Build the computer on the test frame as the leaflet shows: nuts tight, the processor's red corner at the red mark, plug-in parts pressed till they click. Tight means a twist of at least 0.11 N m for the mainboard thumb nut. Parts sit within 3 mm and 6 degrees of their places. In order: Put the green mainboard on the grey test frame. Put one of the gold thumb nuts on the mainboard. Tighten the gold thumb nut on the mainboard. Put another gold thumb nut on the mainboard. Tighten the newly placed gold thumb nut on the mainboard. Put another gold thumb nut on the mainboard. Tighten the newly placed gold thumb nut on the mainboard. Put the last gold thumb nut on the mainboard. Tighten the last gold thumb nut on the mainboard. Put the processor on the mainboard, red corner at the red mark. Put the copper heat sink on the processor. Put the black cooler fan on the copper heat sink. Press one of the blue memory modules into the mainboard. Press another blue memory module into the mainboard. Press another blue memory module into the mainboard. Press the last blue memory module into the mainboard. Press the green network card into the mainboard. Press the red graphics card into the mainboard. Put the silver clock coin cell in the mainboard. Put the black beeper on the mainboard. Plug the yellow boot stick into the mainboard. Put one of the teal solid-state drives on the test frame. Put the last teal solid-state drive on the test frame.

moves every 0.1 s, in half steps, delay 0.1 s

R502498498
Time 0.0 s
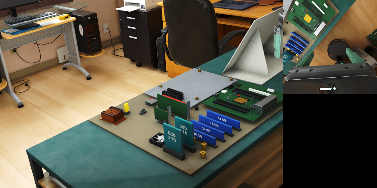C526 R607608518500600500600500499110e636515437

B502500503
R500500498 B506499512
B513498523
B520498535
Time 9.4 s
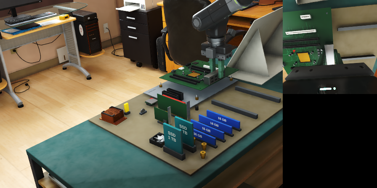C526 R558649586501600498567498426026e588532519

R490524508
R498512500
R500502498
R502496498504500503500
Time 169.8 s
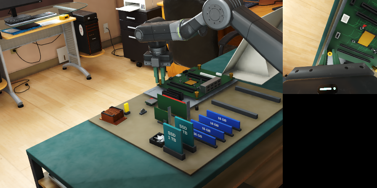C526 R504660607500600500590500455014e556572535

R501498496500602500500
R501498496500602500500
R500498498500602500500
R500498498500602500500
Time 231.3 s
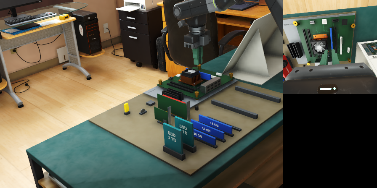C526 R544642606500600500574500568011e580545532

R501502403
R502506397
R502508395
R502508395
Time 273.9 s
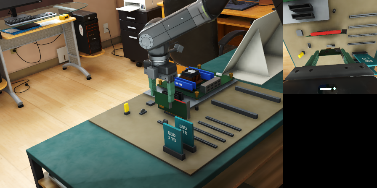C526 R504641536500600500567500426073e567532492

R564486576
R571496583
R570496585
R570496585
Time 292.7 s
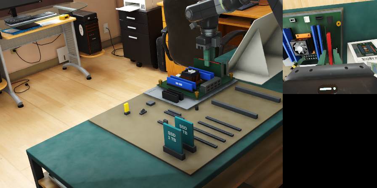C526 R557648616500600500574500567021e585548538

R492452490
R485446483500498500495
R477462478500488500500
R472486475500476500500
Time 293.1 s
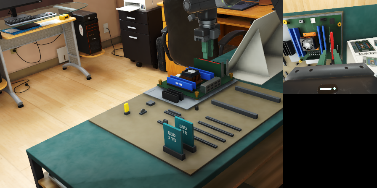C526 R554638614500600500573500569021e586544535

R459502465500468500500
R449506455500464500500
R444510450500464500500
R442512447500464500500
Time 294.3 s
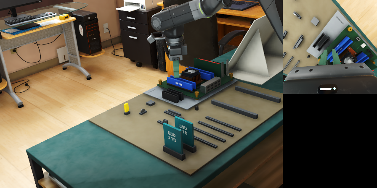C526 R518645583500600500499500600016e569543519

R442512447500462500500
R442512449500462500500
R440510449500464502500
R442510449498464502500
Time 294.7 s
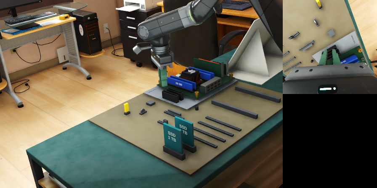C526 R504648572500600500470500595016e562545514

R442510449500462500500
R444512450500462500500
R453510457500464500500
R463510467500468502500
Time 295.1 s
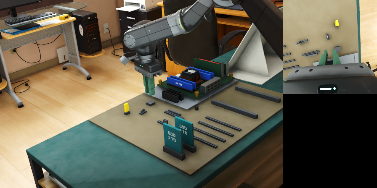C526 R491651561501600500444500583016e555549509

R470518473500478502500
R476530476500488500500
R486532485
R495528495
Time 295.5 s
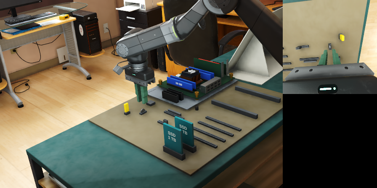C526 R485656555500600500433500574016e550553506

R500516498
hold
hold
hold
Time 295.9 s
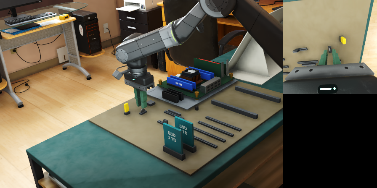C526 R484659555500600500433500574016e549555506

hold
hold
R504498501
hold
R504498501
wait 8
R502506500
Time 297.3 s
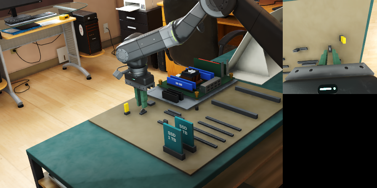C526 R484659555500600500433500574016e549555506

R502514500
R502518500
R502518500
R502512500
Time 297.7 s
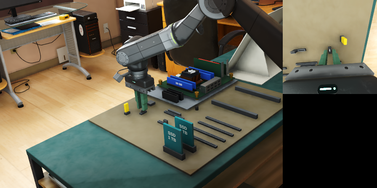C526 R484662555500600500433500574016e548556507

R504506501
hold
hold
R502498498500500502484
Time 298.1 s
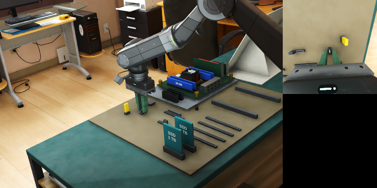C526 R484664556500600500433500574016e547557507

hold
R502498500500500500500
hold
hold
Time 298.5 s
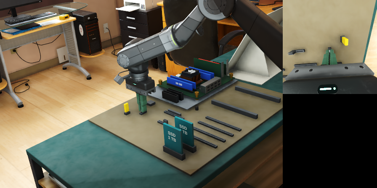C526 R484664556500600500433500574002e547557507

hold
R502484498
R502468498
R502444500
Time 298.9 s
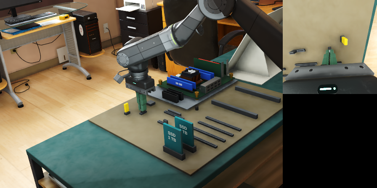C526 R484662555500600500433500574002e548556507

R503430505
R512436514500504500500
R518456523500510500500
R520474528500530500500
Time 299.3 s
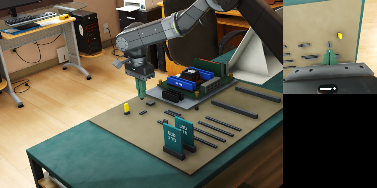C526 R486649558500600500434500576002e552551506

R521488530500552500500
R528496539500562500500
R536498553500566500500
R538500559500568500500
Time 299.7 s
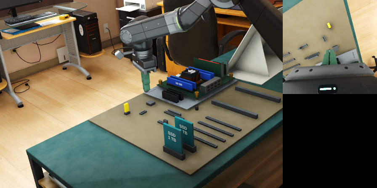C526 R491647566500600500468500595002e555550509

R539500557500568500500
R539498557500568500500
R539498557500570500500
R539498557500570500500
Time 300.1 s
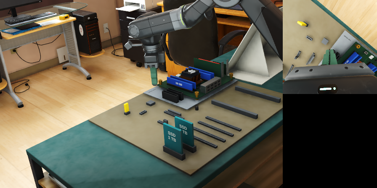C526 R499647579500600500521500598002e558551516

R539498557500568500500
R539498557500568500500
R539498557502568500500
R539498557502568500500
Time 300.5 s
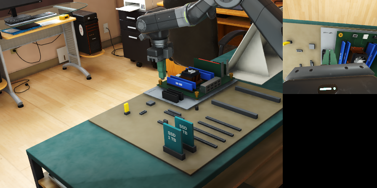C526 R507647592500600500567500574002e561554524

R539498557500568500500
R539500557500568500500
R539500557500568500500
R537498557500570500500
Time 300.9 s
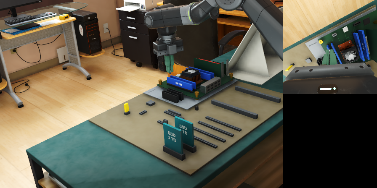C526 R515647605500600500595500530002e564557531

R537498557500570500500
R537498557502568500500
R539498555502568500500
R537498555500566500500
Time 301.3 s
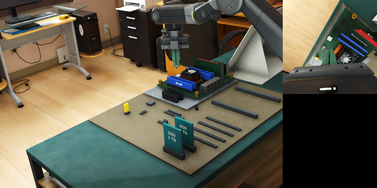C526 R523647618500600500597500477002e567563539

R534500551500564500500
R524500537500564500500
R518502525502558500500
R516516523502536500500
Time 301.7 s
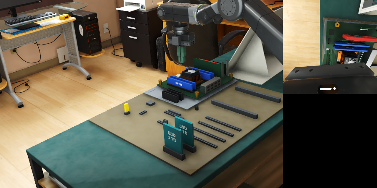C526 R529647628500600500575500434002e569570546

R518530525
R513532518500502500500
R505528505
R502516498
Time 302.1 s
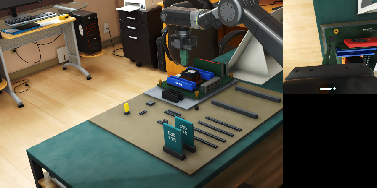C526 R532653633500600500567500426002e570575550

hold
R500498498
hold
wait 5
R501504496
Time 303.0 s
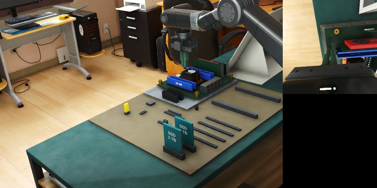C526 R532655633500600500567500426002e570576550

R501510496
R501512496
R501512496
R500512498
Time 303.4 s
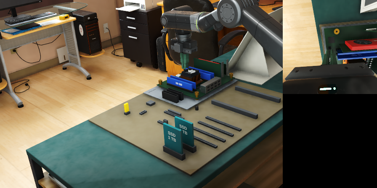C526 R532657633500600500567500426002e570576550

R500510498
R500504498
hold
hold
R500502498500500500510
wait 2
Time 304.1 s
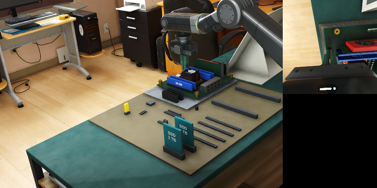C526 R532659632500600500567500426002e570577550

hold
hold
hold
hold
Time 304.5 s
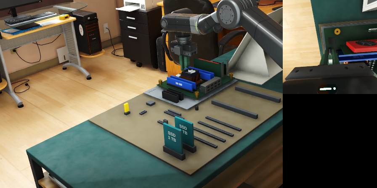C526 R532659633500600500567500426012e570578551

hold
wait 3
R499496496
hold
hold
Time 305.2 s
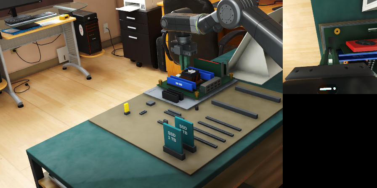C526 R532659632500600500567500426012e570577550

hold
R500484498
R501466496
R502444490
R501432484500498500513
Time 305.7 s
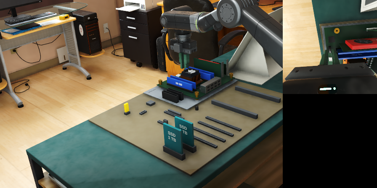C526 R532655632500600500567500426012e570576550

R500444474500490500500
R503470462500482500500
R501488445500472500500
R501494433500466500500
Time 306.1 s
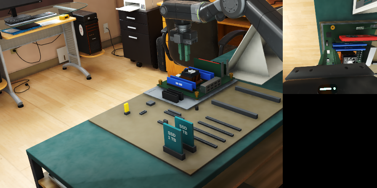C526 R532645627500600500573500431025e572566545

R503498425500464500500
R504498419500462500500
R504498417498462498500
R504498419498462498500
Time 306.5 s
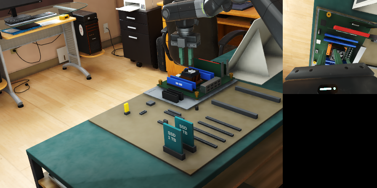C526 R532644611499600500589501454025e574552534

R502498419500462500500
R502498417500464500500
R504498419500464500500
R504498419498462500500
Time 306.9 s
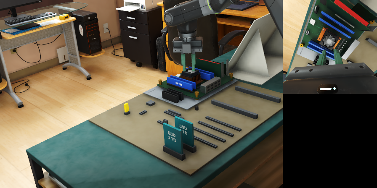C526 R533644593500600500598500481025e576542523

R504498419498462500500
R502498419500462500500
R502498419500462500500
R504498419500462500500
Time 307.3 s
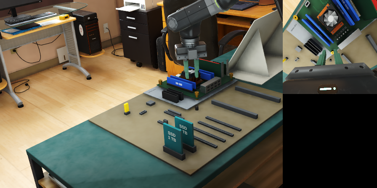C526 R533644576500600500599500510025e578534513

R505500426500464500500
R503502434498466500500
R503512446498472500500
R503524460500480500500
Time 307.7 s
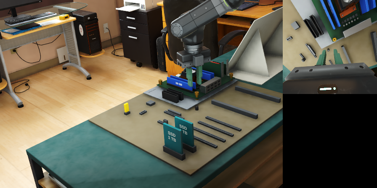C526 R534645560500600500593500537025e580528504

R500550474
R500570486
R501562494
R502540498
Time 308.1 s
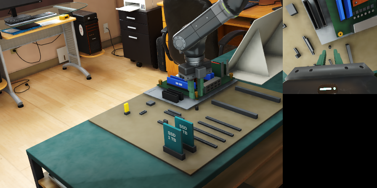C526 R534655553500600500589500546025e576531504

R502518498
hold
R502498498
hold
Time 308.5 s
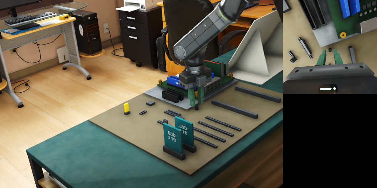C526 R534661553500600500589500545025e573533506

hold
hold
R502498500
hold
R502500500
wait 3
R502506498
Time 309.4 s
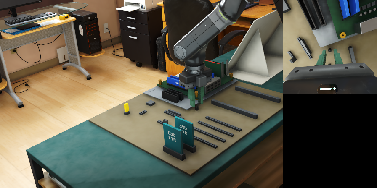C526 R534661553500600500589500545025e573533506

R502512498
R502516498
R502514498
R502510500
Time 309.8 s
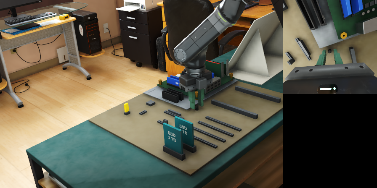C526 R534664553500600500589500545025e572534507

R502506500
hold
hold
R502498498500498500475
hold
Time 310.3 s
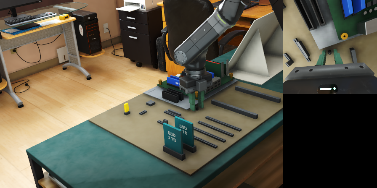C526 R534665554500600500589500545025e571535507

hold
hold
hold
hold
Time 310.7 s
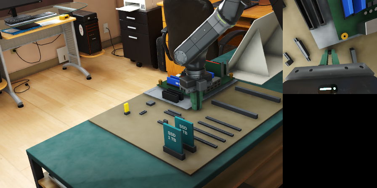C526 R534665553500600500589500546011e571535507

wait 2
R500486498
R500470498
R502444498
R502426502
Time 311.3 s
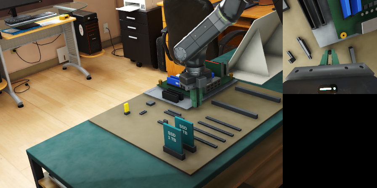C526 R534661553500600500589500546010e573534506

R500420512
R498428526
R494452556498496500500
R490478583500490500500
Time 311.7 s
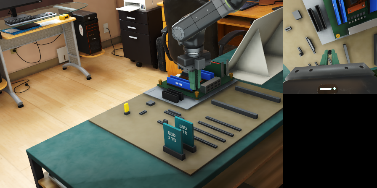C526 R534644558500600500588500547010e580528502

R487496599500488500500
R486498603500488500500
R488498605500488500500
R488498605502490500500
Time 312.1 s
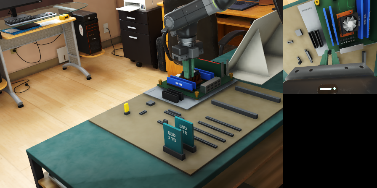C526 R530643580500600499584500554010e577535514

R488500605502490500500
R486500605502488502500
R486500605502488502500
R488500604502490500500
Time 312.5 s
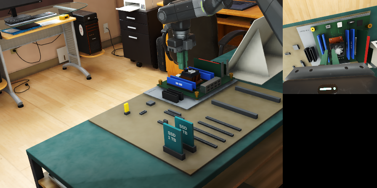C526 R527643604500600499579500561010e572548528

R488506593502490500500
R488518579502490500500
R495542552
R498562524
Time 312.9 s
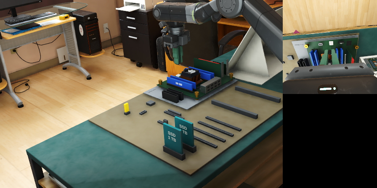C526 R524647623500600500574500567010e568566542

R499554506
R500536500
R500516498
hold
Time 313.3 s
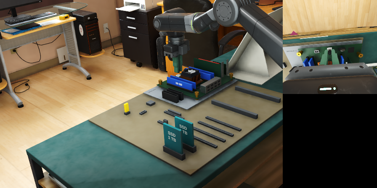C526 R524657625500600500574500567010e566574546

hold
hold
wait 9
R501504496
R501510494
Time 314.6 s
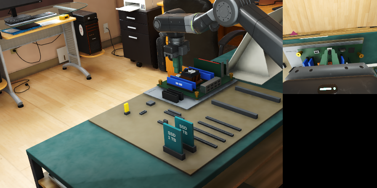C526 R524657625500600500574500567010e566574546

R501512496
R502510498
R502506498
hold
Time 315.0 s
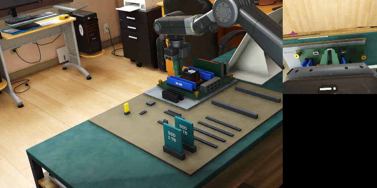C526 R524660625500600500574500567010e566574546

hold
R501506496
R501510496
R500516498
R500520498
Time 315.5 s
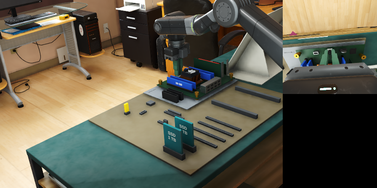C526 R524660625500600501574499567010e566574546

R500520498
hold
R501512496
R501506496
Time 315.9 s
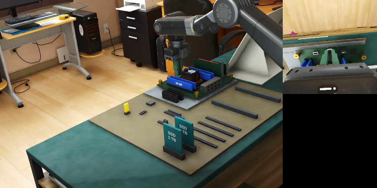C526 R524660625500600501574499567010e565575546

R501498496
R501492496
hold
hold
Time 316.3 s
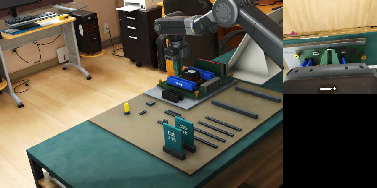C526 R524660625500600500574500567010e566574546

R501492496500500500510
hold
hold
hold
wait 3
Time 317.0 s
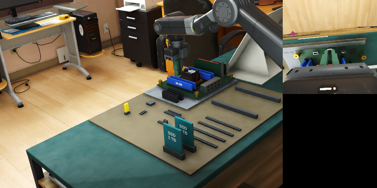C526 R524660625500600500574500567010e566574546

hold
hold
hold
hold
